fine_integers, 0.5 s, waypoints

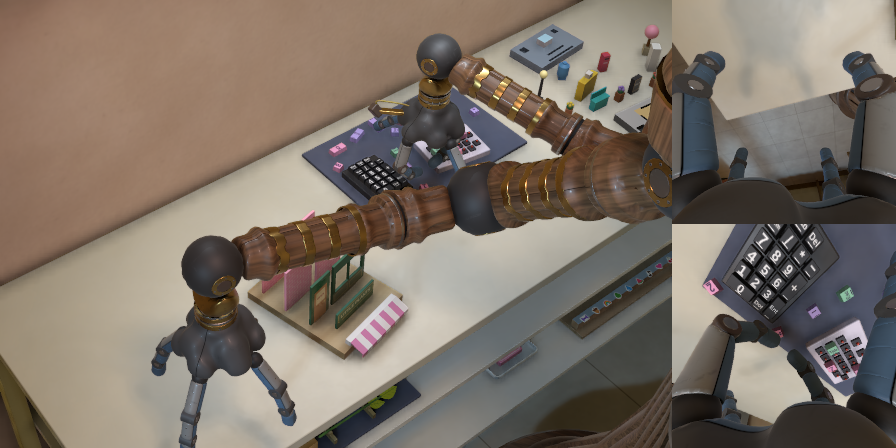R 543 -347 54, 0 0 -100, -48 -88 0, 21, tips 0 -21 163, 147 0 157, 0 20 163, -146 0 157. L 630 358 157, 0 0 -100, 0 -100 0, 195, tips 0 110 179, 110 0 179, 0 -110 179, -110 0 179. Base. Camera 151 1156 1469, 25 -65 -72, -92 -39 3
54341,-34707,5357,30404,-7744,-28,2115,0,-2055,16297,14660,1,15685,5,2020,16259,-14616,2,15744,63028,35829,15689,-31395,5,32,19540,0,10970,17885,10978,0,17881,-1,-10981,17880,-10984,-1,17878,0,0,0

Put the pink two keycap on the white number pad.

58388,-23108,4768,30801,-6079,-14,2116,0,-2062,16292,14622,1,15746,6,2000,16265,-14539,2,15800,63024,35826,15692,-31404,4,14,19540,0,10970,17885,10978,0,17881,-1,-10981,17880,-10984,-1,17878,-14,3,2
